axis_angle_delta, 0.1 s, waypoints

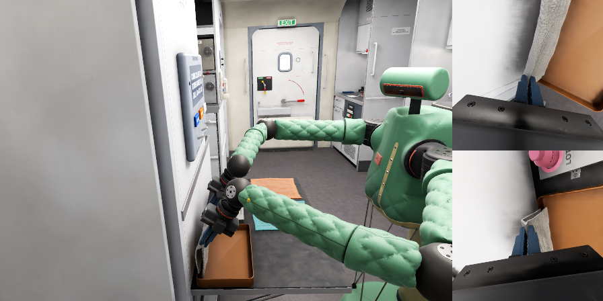R 890 155 142, 57 0 -82, -82 1 -57, 4. L 891 371 141, 57 -1 -82, -82 1 -57, 5. Base. Camera 776 1135 694, 4 -95 -31, -100 -2 -5

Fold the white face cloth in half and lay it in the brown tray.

right position: -0.9 -0.1 -1.3; rotation: 0.03 -0.98 -0.18 0.1; gripper: 0.2
left position: -0.8 0.0 -1.3; rotation: 0.53 -0.84 0.10 0.1; gripper: 0.4
base: 0.0 0.0 0.0
